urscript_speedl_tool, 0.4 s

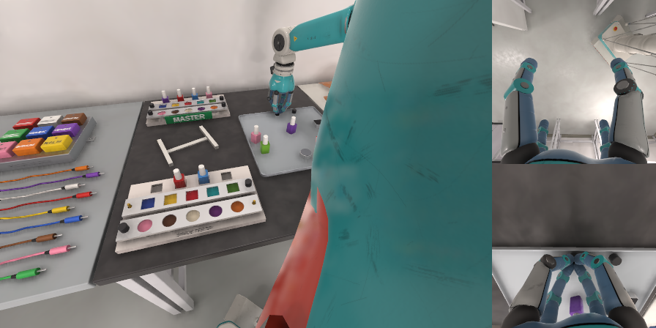R 117 349 632, -1 100 0, 85 1 -52, 4, tips 0 -9 123, 9 0 123, 0 8 124, -9 0 124. L -458 -151 -327, 0 100 0, 50 0 87, 126, tips 0 73 123, 73 0 123, 0 -73 123, -73 0 123. Base. Head -60 45. Camera 376, 0 71 71, 100 0 0

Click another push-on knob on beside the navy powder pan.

speedl(in_tool([-0.007, 0.007, 0.001, 0.00, 0.00, 0.00]), a=5) # right
rq_move(255) # right
set_thumb([0.000, 0.000, 0.000]) # right
set_index([0.000, 0.000, 0.000]) # right
set_middle([0.000, 0.000, 0.000]) # right
set_ring([0.000, 0.000, 0.000]) # right
speedl(in_tool([0.000, 0.000, 0.000, 0.00, 0.00, 0.00]), a=5) # left
rq_move(0) # left
set_thumb([0.000, 0.000, 0.000]) # left
set_index([0.000, 0.000, 0.000]) # left
set_middle([0.000, 0.000, 0.000]) # left
set_ring([0.000, 0.000, 0.000]) # left
set_base([0.000, 0.000, 0.000])
set_head([0.00, 0.00])
